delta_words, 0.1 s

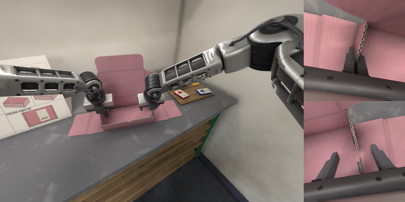R -14 376 421, -11 88 47, 97 -1 25, 70. L -225 395 386, -6 97 22, 97 0 25, 2. Base. Head -11 39. Camera 1218, 0 63 78, 100 0 0

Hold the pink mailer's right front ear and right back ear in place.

R right 7 down 9 near 4 tipaway 5 tipleft 2 L left 1 down 10 tipnear 1 close 2 B500500500 E501500
